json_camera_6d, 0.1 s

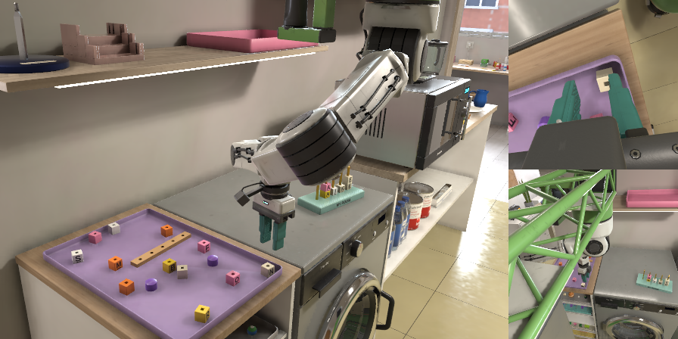R 42 171 1084, -3 93 36, 67 29 -69, 33. Base. Camera 624, 3 -93 -35
{"arm": {"position": [0.042, 0.171, 1.084], "rotation": [0.746, -0.218, 0.629, 0.666, 0.287, -0.689], "gripper": 0.033}, "base": [0.000, 0.000, 0.000]}

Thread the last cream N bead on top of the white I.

{"arm": {"position": [0.036, 0.185, 1.062], "rotation": [0.691, -0.232, 0.685, 0.722, 0.267, -0.638], "gripper": 0.033}, "base": [0.000, 0.000, 0.000]}
